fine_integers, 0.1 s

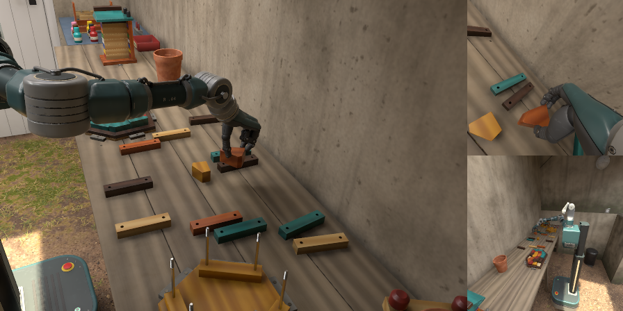R 590 -388 111, 0 -1 -100, 98 22 0, 42, tips 15 16 124, 24 73 125, 6 74 125, -10 42 56, -22 41 51. Base. Camera 144 -1131 625, 43 73 -52, 88 -48 5
59015,-38803,11107,19562,24493,-29,4246,1494,1576,12447,2408,7287,12504,583,7357,12495,-1044,4236,5585,-2194,4146,5082,0,0,0

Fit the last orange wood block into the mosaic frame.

57594,-32224,11410,21387,23037,-16,2781,1582,2517,12365,2307,6672,12401,621,6888,12391,-1027,4229,5581,-2141,4102,5166,0,1,2
